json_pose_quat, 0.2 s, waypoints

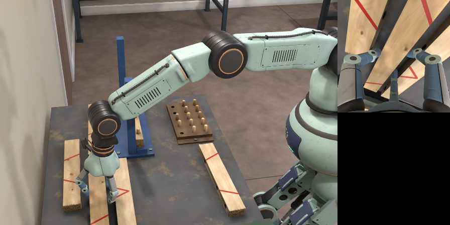R 658 229 23, 10 2 -99, -98 -17 -10, 60, tips 0 -39 146, 32 20 146, -31 20 146. Base. Camera 488 1095 876, -2 -83 -56, -100 2 1
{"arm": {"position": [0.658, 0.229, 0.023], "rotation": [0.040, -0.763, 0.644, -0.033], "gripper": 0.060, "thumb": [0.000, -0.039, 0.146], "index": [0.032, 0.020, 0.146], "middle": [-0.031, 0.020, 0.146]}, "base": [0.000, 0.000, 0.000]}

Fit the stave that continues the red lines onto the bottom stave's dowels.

{"arm": {"position": [0.658, 0.229, 0.024], "rotation": [0.040, -0.762, 0.645, -0.032], "gripper": 0.041, "thumb": [0.000, -0.026, 0.143], "index": [0.022, 0.012, 0.143], "middle": [-0.022, 0.012, 0.143]}}
